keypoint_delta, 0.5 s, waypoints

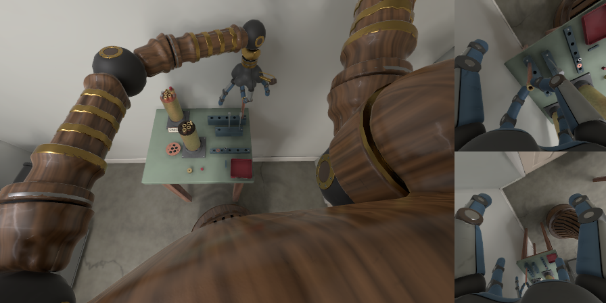R 665 401 282, 0 100 0, -93 0 -37, 195, tips 0 -110 179, 109 0 179, 0 109 179, -109 0 179. L 81 625 574, -1 100 -2, 25 -2 -97, 10, tips 0 14 178, 115 0 177, 0 -15 178, -116 0 177. Base. Camera 828, 0 91 42, 100 0 0

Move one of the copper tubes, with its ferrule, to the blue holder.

R500500500501500500501501501 L500522499498501510503500491t500485491i500500500m499523485r500500500 B500500500
